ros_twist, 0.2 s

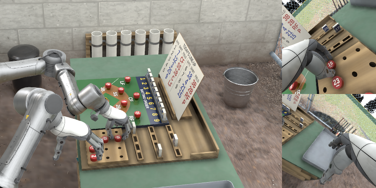R 494 -302 1190, 0 0 -100, 100 0 0, 104, tips 9 -10 133, 25 112 135, 7 113 135, -11 113 131. L 674 92 898, 0 0 -100, -100 0 0, 35, tips 14 -25 134, 25 -76 135, 7 -76 135, -11 -43 71. Base. Camera 474 -1216 2039, 18 80 -57, 98 -18 5

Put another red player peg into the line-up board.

right_twist: {linear: {x: 0.000, y: 0.000, z: 0.000}, angular: {x: 0.00, y: 0.00, z: 0.00}}
right_gripper: {position: 0.104}
right_thumb: {thumb_x: 0.000, thumb_y: 0.000, thumb_z: 0.000}
right_index: {index_x: 0.000, index_y: 0.000, index_z: 0.000}
right_middle: {middle_x: 0.000, middle_y: 0.000, middle_z: 0.000}
right_ring: {ring_x: 0.000, ring_y: 0.000, ring_z: 0.000}
left_twist: {linear: {x: 0.001, y: 0.000, z: -0.008}, angular: {x: 0.00, y: 0.00, z: 0.00}}
left_gripper: {position: 0.025}
left_thumb: {thumb_x: 0.005, thumb_y: -0.015, thumb_z: 0.000}
left_index: {index_x: 0.000, index_y: 0.015, index_z: 0.000}
left_middle: {middle_x: 0.000, middle_y: 0.020, middle_z: 0.000}
left_ring: {ring_x: 0.000, ring_y: 0.000, ring_z: 0.000}
cmd_vel: {linear: {x: 0.000, y: 0.000}, angular: {z: 0.00}}
